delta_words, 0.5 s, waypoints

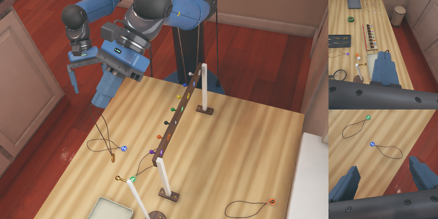R -328 717 668, 7 85 -53, -94 -12 -31, 94. L -186 461 385, -56 55 -62, -74 0 67, 0. Base. Camera 1701, -9 79 60, 99 12 0

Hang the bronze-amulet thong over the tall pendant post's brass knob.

R right 0 L left 69 down 160 near 39 tipnear 1 ccw 2 tipleft 1 B500500500
